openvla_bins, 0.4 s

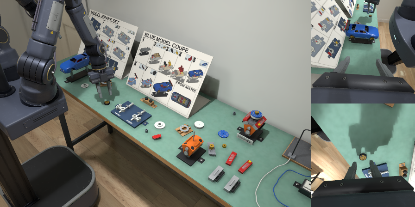R -244 -46 1275, 13 90 42, 86 -31 40, 39. L -592 -373 1512, 52 85 6, -68 45 -58, 80. Base. Camera 807, 1 -79 -62

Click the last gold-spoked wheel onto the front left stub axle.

130 136 131 128 128 128 90 128 128 128 128 128 128 186 128 128 128
